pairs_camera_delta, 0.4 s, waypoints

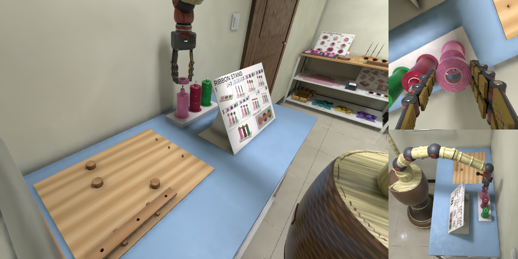R -50 -231 818, -5 83 56, -90 20 -38, 55. Base. Camera 1262, 5 -83 -55

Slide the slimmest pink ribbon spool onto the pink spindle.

position x=-1 y=+25 z=+19 grip=-10 | base forward=+0 left=+1 turn_left=+0.0
